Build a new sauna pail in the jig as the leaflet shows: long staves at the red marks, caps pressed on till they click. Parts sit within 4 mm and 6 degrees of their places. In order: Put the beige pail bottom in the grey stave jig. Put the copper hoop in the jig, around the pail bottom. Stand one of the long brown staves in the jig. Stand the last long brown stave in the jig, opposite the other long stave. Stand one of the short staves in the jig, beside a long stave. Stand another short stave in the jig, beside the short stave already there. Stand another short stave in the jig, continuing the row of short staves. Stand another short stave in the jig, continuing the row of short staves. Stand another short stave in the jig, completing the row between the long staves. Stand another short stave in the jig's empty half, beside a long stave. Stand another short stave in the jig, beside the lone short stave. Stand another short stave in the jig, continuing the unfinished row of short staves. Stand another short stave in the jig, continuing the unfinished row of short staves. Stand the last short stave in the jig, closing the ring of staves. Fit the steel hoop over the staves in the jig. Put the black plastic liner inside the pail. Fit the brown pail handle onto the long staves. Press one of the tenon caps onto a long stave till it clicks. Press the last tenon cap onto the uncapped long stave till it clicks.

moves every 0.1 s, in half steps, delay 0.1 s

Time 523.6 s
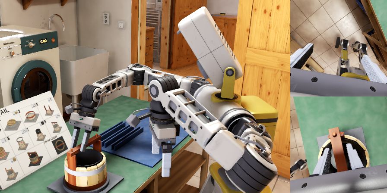C520 R440661544478591464415500552036e493609623 L514625462500600500481500598110e558598413

R500466502e504476501
R503444511500502500500e508470508
R512432528500506498500e516470520
R521446557500512498500
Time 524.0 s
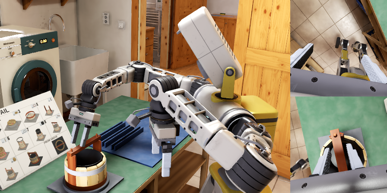C520 R440656544478591464415500552036e494605623 L513625462500600500481500598110e558598413

R534474589502518499500
R543502611502520499500
R547522619503522497500
R547532620503524497500
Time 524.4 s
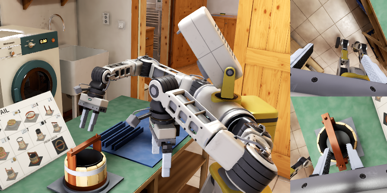C520 R447647562474591468422500562036e504603638 L514625462500600500481500598110e558598413

R547534620503524497500
R549534621503524497500
R549534621503522497500
R547534620503522497503
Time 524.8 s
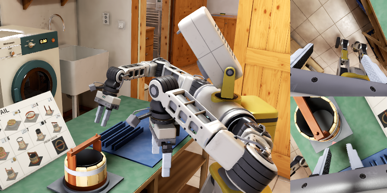C520 R457654589471592475435500576036e523610655 L514625462500600500481500598110e558598413

R547534620503524497500
R547534619503524497500
R547534620503524497500
R547532620503522495500e596528511
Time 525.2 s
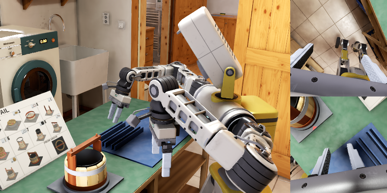C520 R468662615469593481449500586039e546617664 L514625462500600500481500598110e558598413

R549532621501522494500e588530503
R547532619501524496500e579528497
R547534619503524497500e574520493
R549534621503524497500e564514491
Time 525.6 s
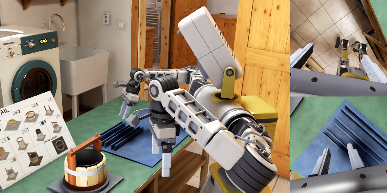C520 R478669641469594488465501594039e565623665 L514625462500600500481500598110e558598413

R549534621501524496500e552510490
R549532621501524496500e544508490
R547532620503524497500e533506492
R547534620503524497503e520504495
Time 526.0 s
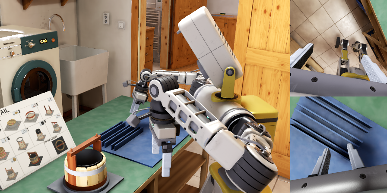C520 R489676667470595494482501598039e577626663 L514625462500600500481500598110e558598413

R549532621501522496500e514506495
R549532619501522496500e498508500
R547532619501524496500
R545532618501524496500
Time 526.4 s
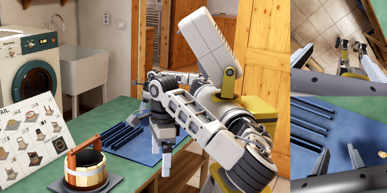C520 R500683694472596499499501600042e580627662 L514625462500600500481500598110e558598413

R544530614500522498500
R538526598502520499500e461506507
R528518571502514499500
R514510543502508499500
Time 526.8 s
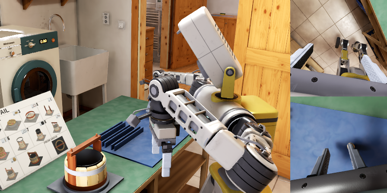C520 R510690718474596503516501599042e573628663 L514625462500600500481500598110e558598413

hold
hold
R498500500
hold
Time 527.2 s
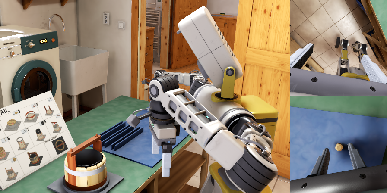C520 R512691723474597505519500598042e569628664 L514625462500600500481500598110e558598413

R500510500
R500528500
R500542498
R500546498
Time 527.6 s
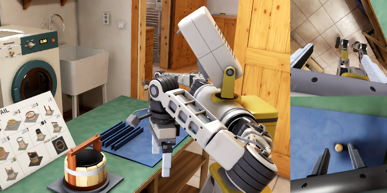C520 R512693723475597505519500598042e569628664 L514625462500600500481500598110e558598413

R500536498
R500516500500502500500
R500502500500502500460
R500500500500500500460
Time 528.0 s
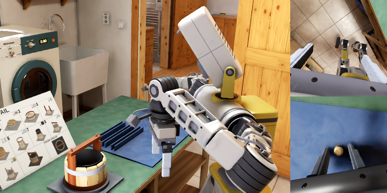C520 R512702723475597505519500598042e567630664 L514625462500600500481500598110e558598413

R500500500500500500460
hold
R500488500
R500466500
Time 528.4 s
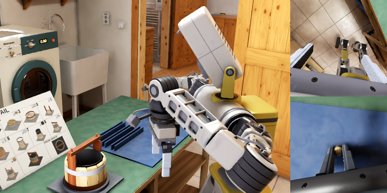C520 R512701723475597505520500598018e567630664 L514625462500600500481500598110e558598413

R490450481e522486501
R472444448e535488498
R454444417498502500500e538488495
R445448398498504500500e528488496
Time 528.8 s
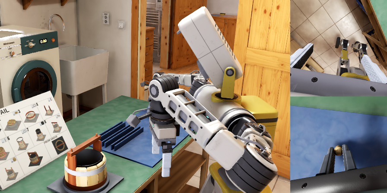C520 R510694720475597506520500598018e572628663 L514625462500600500481500598110e558598413

R438454390e513488499
R437454388500502500500e500488502
R439454386498502500500e489490503
R439454386498504500500e474492506
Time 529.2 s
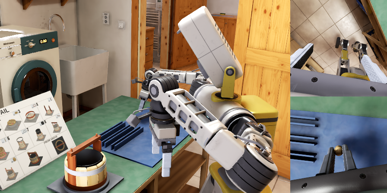C520 R496681695475597506522499598018e576625663 L514625462500600500481500598110e558598413

R437454388
R437454388500502500500
R439456388498504500500
R439456386498504500500
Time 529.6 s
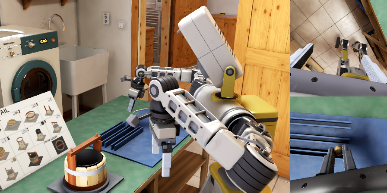C520 R483671670475597507524499597018e568622665 L514625462500600500481500598110e558598413

R442458385
R444460383500502500500
R447464380500504500500
R449468379500504500500
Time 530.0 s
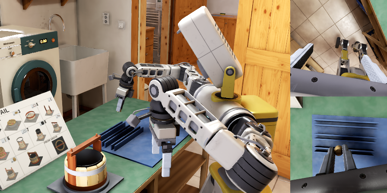C520 R472663649476597507526500597018e551618665 L514625462500600500481500598110e558598413

R452474377498504501500
R454478376498504501500
R457480372e397470448
R459482371500504500500e400466439
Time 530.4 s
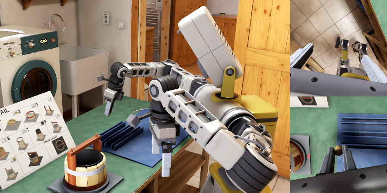C520 R459656618475597508530500596018e529613658 L514625462500600500481500598110e558598413

R461484371e406468430
R466490370500502500500
R466490370500504500500
R466490368
